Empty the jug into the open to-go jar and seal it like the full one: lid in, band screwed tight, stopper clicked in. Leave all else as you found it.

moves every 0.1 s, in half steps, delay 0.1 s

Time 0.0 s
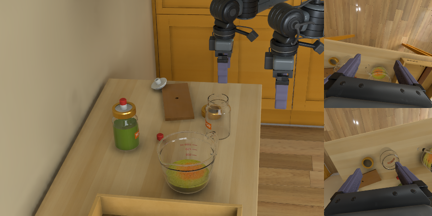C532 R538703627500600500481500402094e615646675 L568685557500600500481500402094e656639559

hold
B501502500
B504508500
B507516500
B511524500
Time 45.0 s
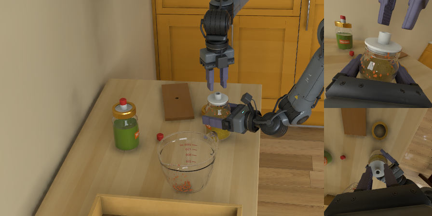C532 R531711624500600500593500537045e577648703 L526733620418510556556500583085e608649575

R496560576500458500540
R496574563500458500527
R497584553500460500500
R496584543500462500500
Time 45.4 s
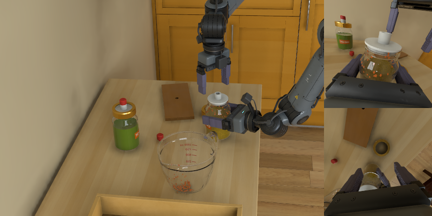C532 R530725640500600500577500564094e574646714 L526733620417510556556500583085e608649575

R496576534500466500500e452494527
R498558529500474500500e466494517
R501538519500484500500
R499520510500492500500
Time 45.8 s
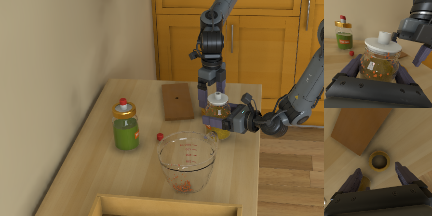C532 R530740647500600500560500580094e565645718 L526733620417510556556500583085e608649576

hold
hold
R501500498
hold
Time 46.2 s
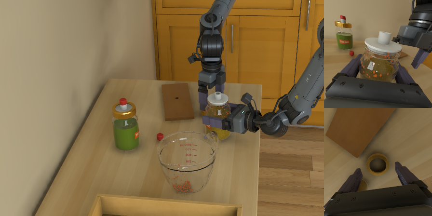C532 R530742648500600500558500582094e565645718 L526733620417510556556500583085e608649576

R498506499
R498514499
R500524500
R501536498
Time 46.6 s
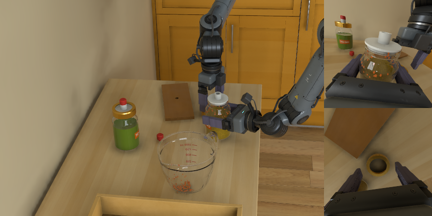C532 R530744648500600500558500581094e564645717 L526733620417510556556500583085e608649576

R498538499
R500528500
R500516500499500502460
R500508500500498500460
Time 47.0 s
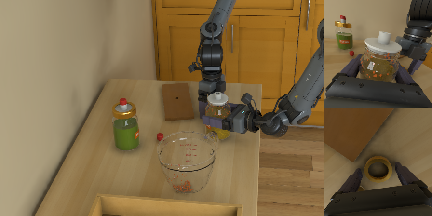C532 R530751648500600500558500581094e561646715 L526733620417510556556500583085e608649576

R498502501500500500460
hold
R500500500500500500500
R500500500500500500460
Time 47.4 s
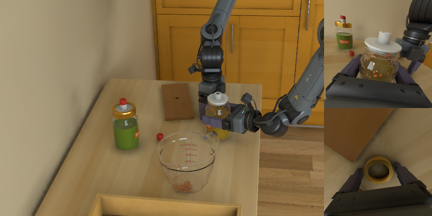C532 R530751648500600500558500582077e561646715 L526733620418510556556500583085e608649576

R500500500500500500490
R499500502500500500490
R499500502500500500490
hold
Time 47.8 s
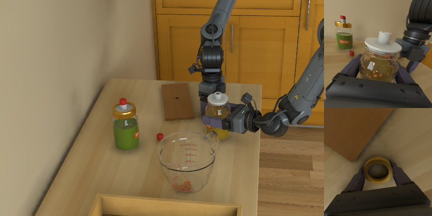C532 R530752648500600500558500582073e561646715 L526733620417510556556500583085e608649576

hold
hold
hold
hold
